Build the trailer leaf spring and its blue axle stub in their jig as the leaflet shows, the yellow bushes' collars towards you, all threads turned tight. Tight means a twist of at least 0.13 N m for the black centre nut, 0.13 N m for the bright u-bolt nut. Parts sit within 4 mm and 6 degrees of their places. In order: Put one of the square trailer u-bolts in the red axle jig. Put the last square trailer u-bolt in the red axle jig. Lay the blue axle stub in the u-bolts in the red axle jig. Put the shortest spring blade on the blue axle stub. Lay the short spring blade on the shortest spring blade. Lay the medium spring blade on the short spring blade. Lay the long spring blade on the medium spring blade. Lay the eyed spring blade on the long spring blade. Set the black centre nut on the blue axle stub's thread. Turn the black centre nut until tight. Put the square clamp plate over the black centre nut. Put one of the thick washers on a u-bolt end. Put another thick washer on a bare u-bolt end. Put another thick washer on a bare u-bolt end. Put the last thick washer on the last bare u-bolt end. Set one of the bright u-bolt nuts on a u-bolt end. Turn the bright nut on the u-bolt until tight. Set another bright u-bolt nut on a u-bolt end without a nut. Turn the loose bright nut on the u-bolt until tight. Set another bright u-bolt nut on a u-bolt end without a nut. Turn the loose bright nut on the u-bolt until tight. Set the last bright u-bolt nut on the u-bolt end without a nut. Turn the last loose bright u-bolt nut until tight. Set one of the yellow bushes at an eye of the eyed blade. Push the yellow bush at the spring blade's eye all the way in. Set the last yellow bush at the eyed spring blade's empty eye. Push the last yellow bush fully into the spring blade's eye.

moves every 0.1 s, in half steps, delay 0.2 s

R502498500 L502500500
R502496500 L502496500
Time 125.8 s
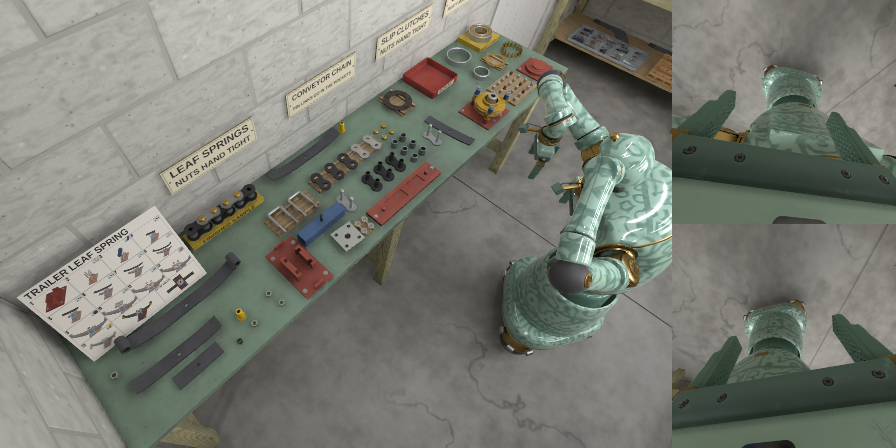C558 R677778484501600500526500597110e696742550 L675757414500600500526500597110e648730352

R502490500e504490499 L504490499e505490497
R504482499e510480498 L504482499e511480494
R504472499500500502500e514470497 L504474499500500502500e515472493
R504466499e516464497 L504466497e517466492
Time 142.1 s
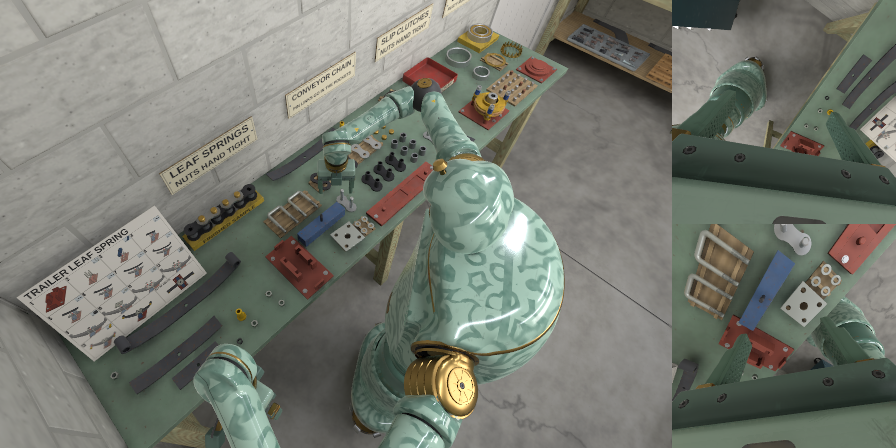C558 R502760439500600499600500501084e564693474 L461715279499600501413499549110e501676219

hold
hold
R499500494498502500500
R497502486494506501500
R493504479490510500500
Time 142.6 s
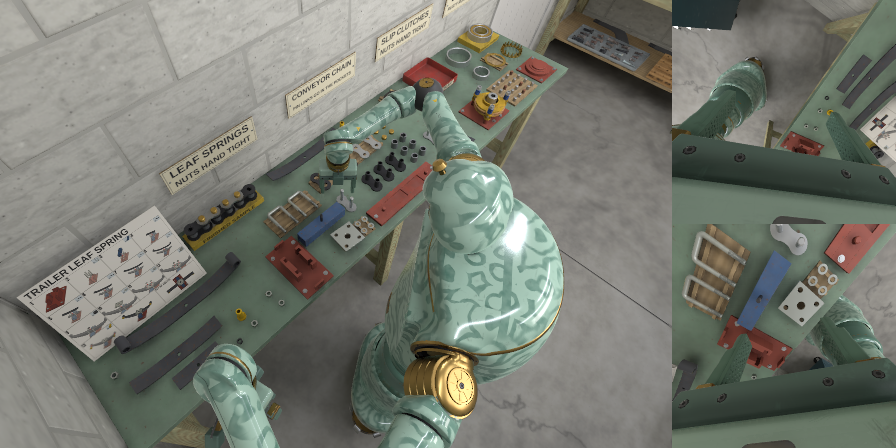C558 R502760439500600499600500501084e564693474 L461715279499600500413499549110e501676219

R492504471484514499500e494498499
R488502462480518500500e489496498
R484500454476522501500e489496498
R479500447469528500500e489502498
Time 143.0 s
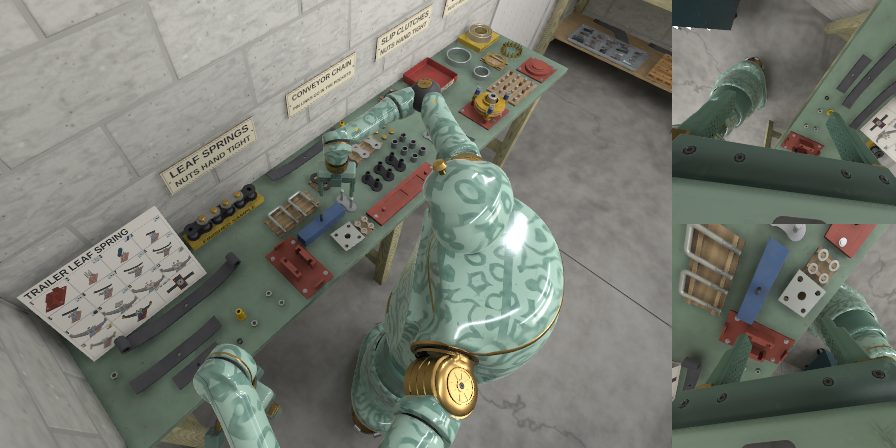C558 R501760434499600491600500493084e563693473 L461714279499600500413499549110e501676219

R475496438465534499500e489502498
R469492433460540496500e483504495
R462486428456546495500e483502495
R456480428451554492500e483502495
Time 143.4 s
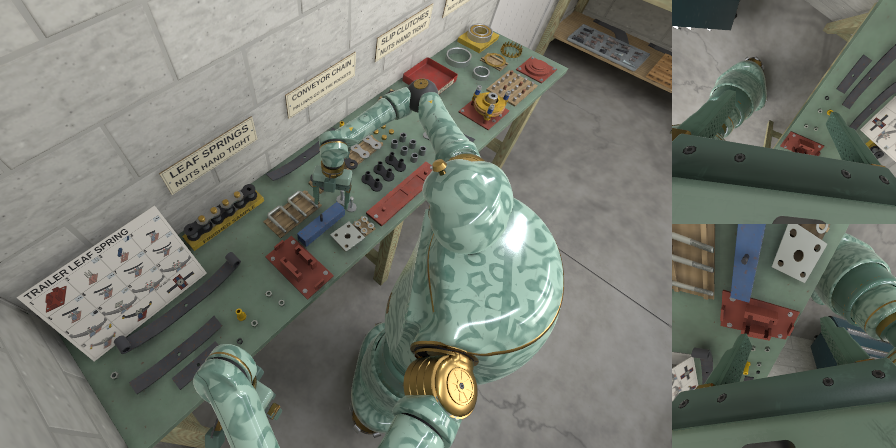C558 R496760422496595470596495472084e559693473 L461714279499600500413499549110e501676219

R446470430448560486500e483504495
R437462434443566483500e480504494
R426458440441572480500e480504494
R415456455437578474500e480504494
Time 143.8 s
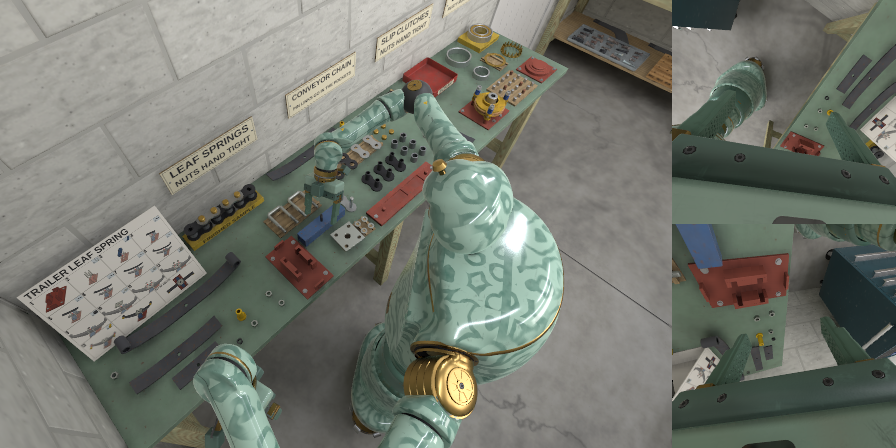C558 R486755407486580442577473443084e555694471 L461714279499600500413499549110e501676219

R406454469434584469500e478506492
R398456489433588465500e476506491
R392460511431592462500e473506489
R390470531428594458500e478506490
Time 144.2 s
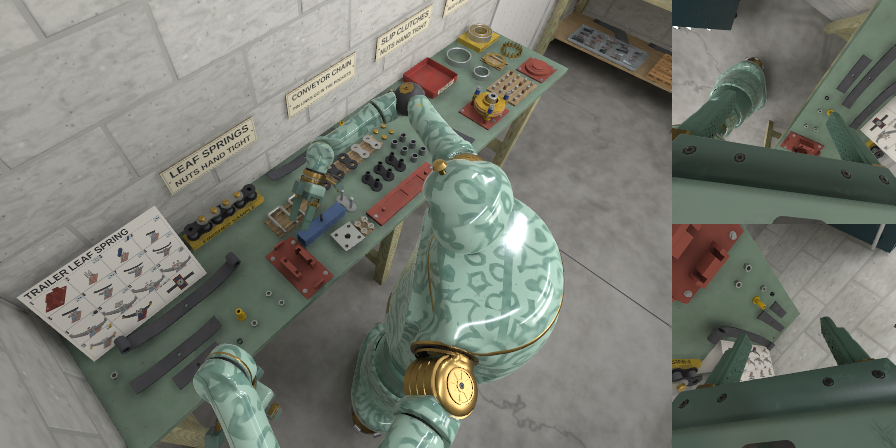C558 R468746399461556426530432433084e550694469 L461715279499600500413499549110e501676219

R393484553427596456500e475506489
R399502572427598456500
R411518590429600456500
R429532601429602456500
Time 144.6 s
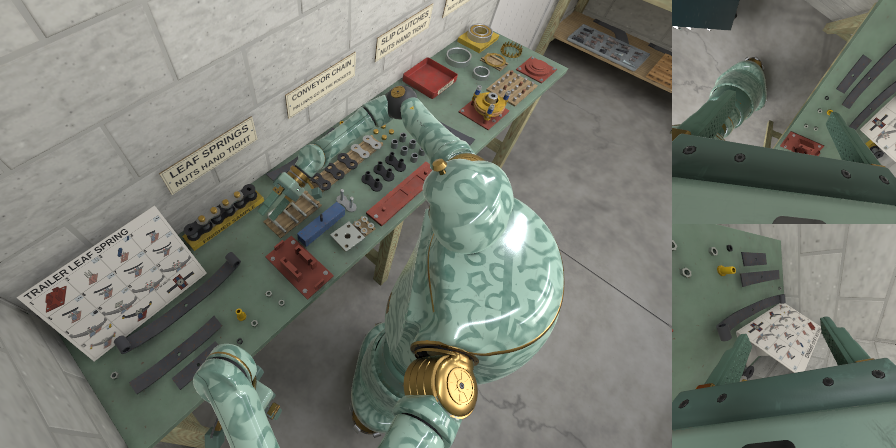C558 R445741406430538440470407477084e544696467 L461715279499600500413499549110e501676219

R449542605432600459500
R467552605438598460500
R486554597443594463500
R502554585448588466500
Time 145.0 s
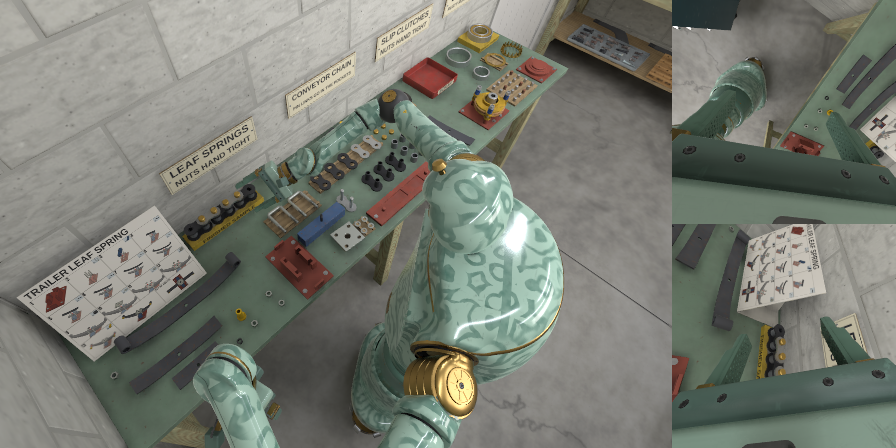C558 R431748426412543478452428551084e539696464 L461715279499600500413499549110e501676219

R516554574450584468500e479494486
R525546560455578469500e472488483
R530540545459574472500e474486483
R537538531464568473500e474490483
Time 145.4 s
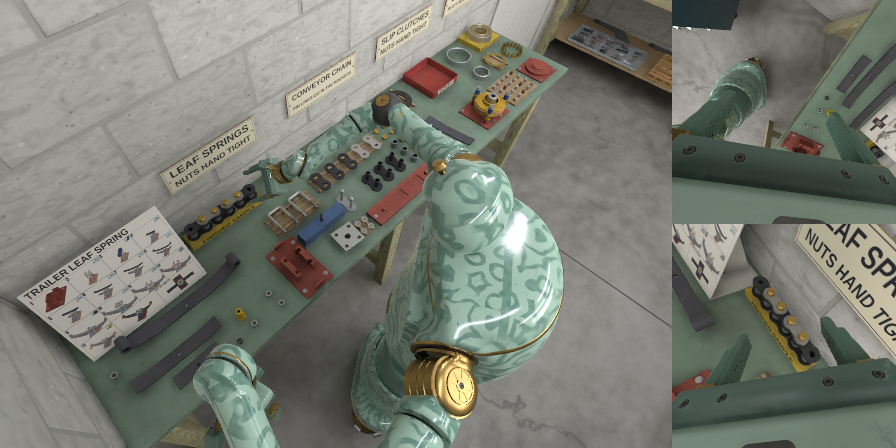C558 R431759443422562510485466593084e534695461 L461715279499600500413499549110e501676219

R539530520468562472500e478488484
R541524512470556474500e483490487
R541520502475552477500e481488486
R540516496477548478500
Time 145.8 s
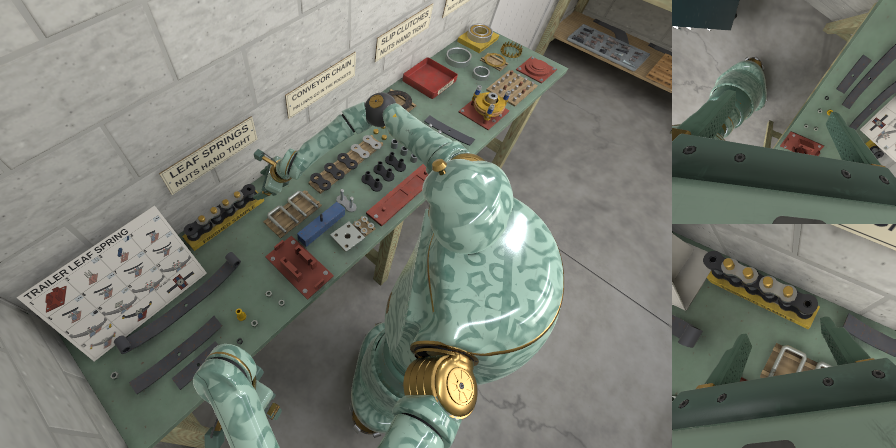C558 R438767449445580523526491596084e530693458 L461715279499600500413499549110e501676219

R537512490479542480500
R532506489482536481500
R530504489484530483500
R526502488486524484500
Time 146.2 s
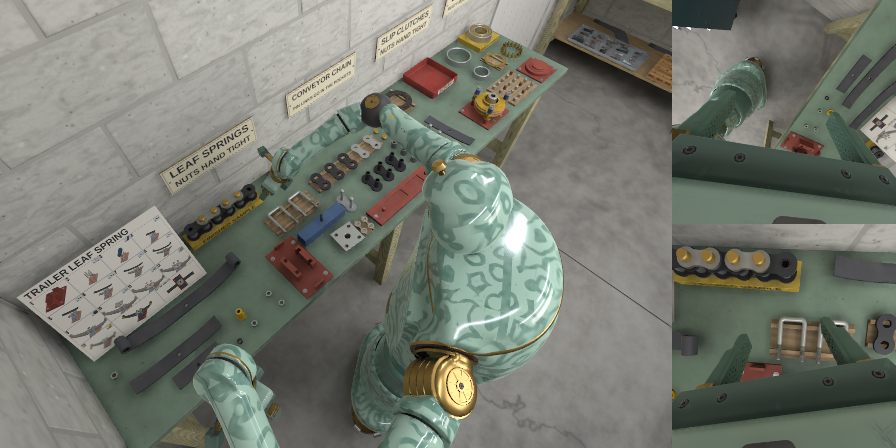C558 R446770448466591523556500583084e527692456 L461715279499600500413499549110e501676219

R520502490491520488500e490490490
R516500490494516491500
R511500492494512493500
R507500496
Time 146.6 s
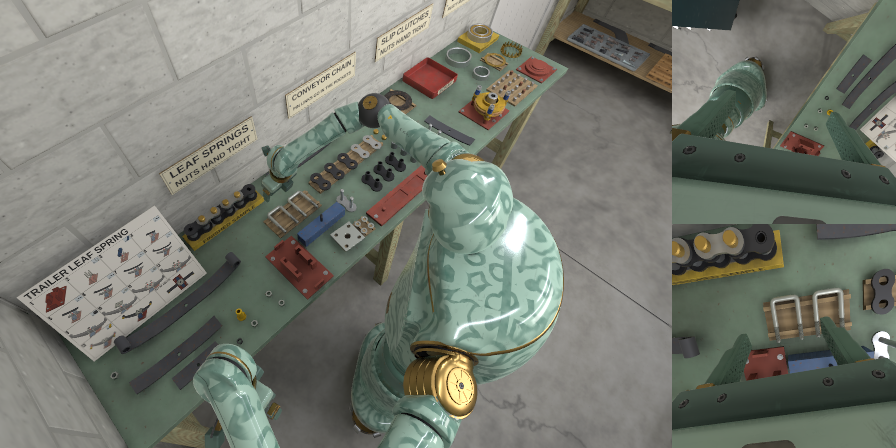C558 R451771446479596520569500573084e526690454 L461714279499600500413499549110e501676219

hold
R502498500500500500500
hold
hold
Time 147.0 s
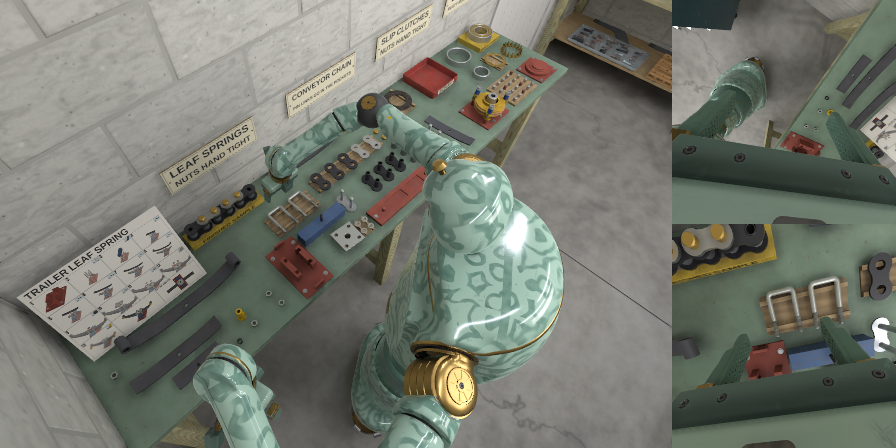C558 R452771445482597518572500570084e525690454 L461715279499600500413499549110e501676219

R502514500
R504530497
R505556495
R507576494
R509590494498502500500
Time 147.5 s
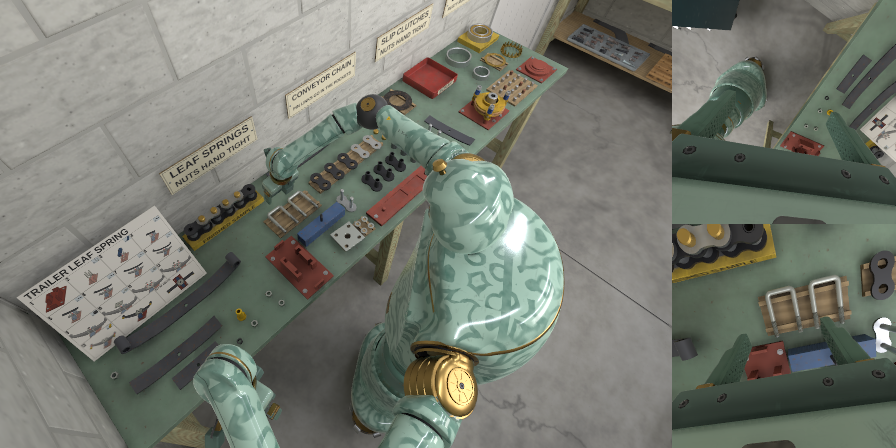C558 R452775445482597518572500570084e524693453 L461715279499600500413499549110e501676219

R509588492
R507580492e490542480
R507568492
R505548495
